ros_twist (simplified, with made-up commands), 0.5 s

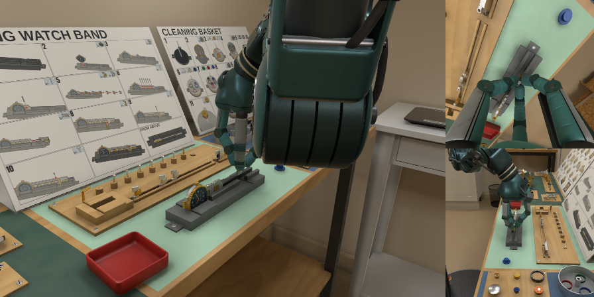R 211 -369 59, 0 0 -100, -94 35 0, 6, tips 0 -12 153, 10 6 153, -10 6 153. Base. Camera 88 206 295, 25 -90 -35, -96 -28 3

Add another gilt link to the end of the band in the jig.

twist: {linear: {x: 0.007, y: 0.017, z: -0.023}, angular: {x: 0.00, y: 0.00, z: 0.05}}
gripper: {position: 0.002}
thumb: {thumb_x: 0.000, thumb_y: 0.000, thumb_z: 0.000}
index: {index_x: 0.000, index_y: 0.000, index_z: 0.000}
middle: {middle_x: 0.000, middle_y: 0.000, middle_z: 0.000}
cmd_vel: {linear: {x: 0.000, y: 0.000}, angular: {z: 0.000}}
